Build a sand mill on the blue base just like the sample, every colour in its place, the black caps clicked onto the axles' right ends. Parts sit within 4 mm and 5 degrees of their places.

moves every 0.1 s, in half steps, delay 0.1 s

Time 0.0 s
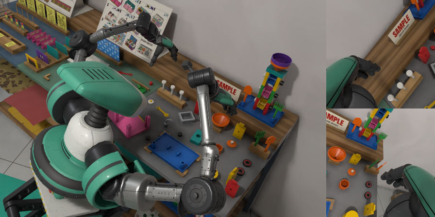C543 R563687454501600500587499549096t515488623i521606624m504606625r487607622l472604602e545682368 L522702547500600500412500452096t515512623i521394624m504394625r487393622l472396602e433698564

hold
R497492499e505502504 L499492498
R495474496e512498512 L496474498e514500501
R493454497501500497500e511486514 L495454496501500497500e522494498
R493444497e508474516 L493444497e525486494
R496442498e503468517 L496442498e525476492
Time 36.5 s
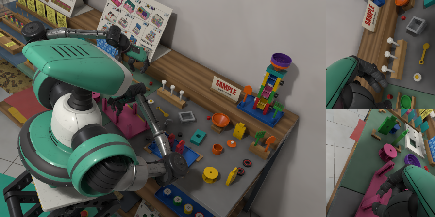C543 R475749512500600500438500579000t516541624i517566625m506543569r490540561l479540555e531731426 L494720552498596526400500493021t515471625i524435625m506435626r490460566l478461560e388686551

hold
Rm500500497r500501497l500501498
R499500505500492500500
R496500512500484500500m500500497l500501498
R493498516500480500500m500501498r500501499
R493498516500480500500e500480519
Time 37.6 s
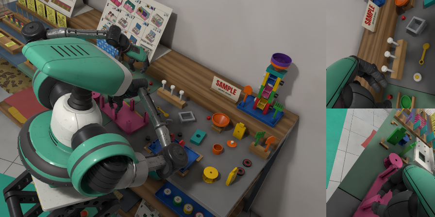C543 R473749517499600500424499564000t516540624i515566625m506545562r490542556l478541551e530726432 L494720552498596526400500493021t515471625i524435625m506435626r490460566l478461560e388685551

R500498500t500508497r500501500
hold
Lt500504501i499494502m500503497
Lt500517502i498481503m499515485
Lt500530501i494469501m499518469
Lt500534498i495469497m500515460
Lt500524496i494480495m501506471
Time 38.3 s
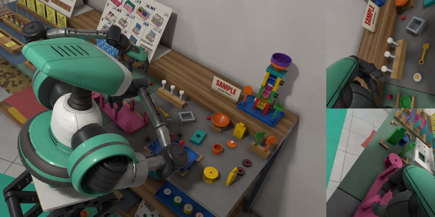C543 R473749517499600500424499565001t516540624i515566625m506545562r490543556l478541551e530726432 L494720552498596526400500493049t515495627i520408628m505454600r490460566l478461560e388685551

Lm501502486
Lm501501494
Lm500500495
Rt499506498i501493498 Lt500498501i499503501
Rt500502500i501498500 Lt500492501i499508500
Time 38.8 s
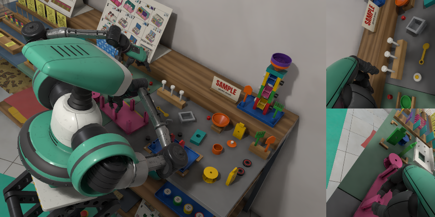C543 R473749517499600500424499565001t516540624i515566625m506545562r490543556l478541551e530726432 L494720552498596526400500493070t515512623i516398625m506457576r490460566l478461560e388685551

Rt500499500i500501500 Lt500488501i499511500
Rt500499500i500501500 Lt500487501i500510500
Rt500498500i500502500 Li500511500
Rt500498500i500502500 Li500512500
Rt500493500i500505500m500499502r500499501l500499501 Lt500497498i500510499
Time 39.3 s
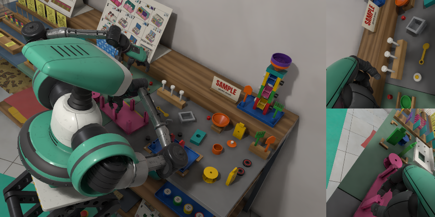C543 R473749517499600500424499565004t516538624i515568625m506545562r490543556l478541551e530726432 L494720552498596526400500493046t515496626i515413626m506457574r490460566l478461560e388685551

Rt500486500i500507500m500498506r500500503l501498503 Lt500492499i500511500
Rt499487500i500505500m500498507r500499504l501498505 Lt500490500i500505500
Ri500501500m500499507r500497505 Lt500489500i500505500
Ri500497500m500500506r500498505 Lt500489500
Rt500498500r500499505l500500502 Lt500499500i500504500l501500499
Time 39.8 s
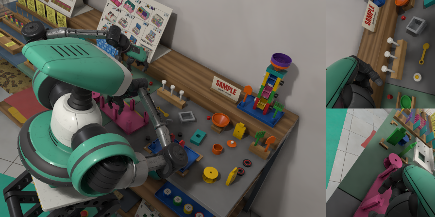C543 R473749517499600500424499565021t515523624i515575625m506543570r490541561l479539556e530726432 L494720552498596526400500493029t515486625i515426625m506457574r490460566l478461560e388685551

Lt501494499i501511498m500499498r500499498l501499498
Rr500500502l500500502 Lt500497500i500501500m500499500r500499500l500499500
Lt500493499i500504499l500499500
Rl500500502 Lt500499500i500495501r500500501l500500501
hold
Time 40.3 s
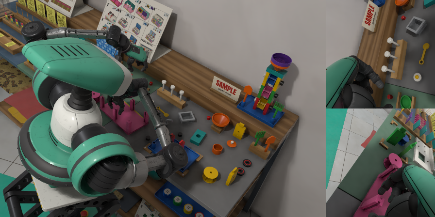C543 R473749517499600500424499565021t515522624i515572625m506543573r490540566l478539558e530726432 L494720552498596526400500493018t515477624i515432625m506456573r490459566l479460559e388685551

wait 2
Li499500500
R500496500
R500476500e511476507
R503456498499500498500e521456508
R518448484501504497500e528458492
